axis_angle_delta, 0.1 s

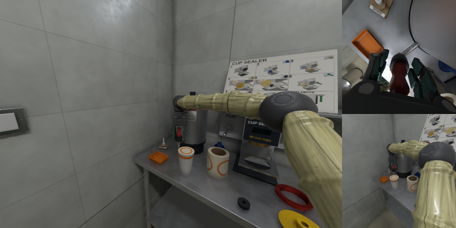R 855 77 163, -1 0 -100, 14 -99 0, 60. Base. Camera 143 15 478, 96 16 -22, 16 -99 0

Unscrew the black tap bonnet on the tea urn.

position: -0.1 0.0 0.1; gripper: 2.0
base: 0.0 0.0 0.0
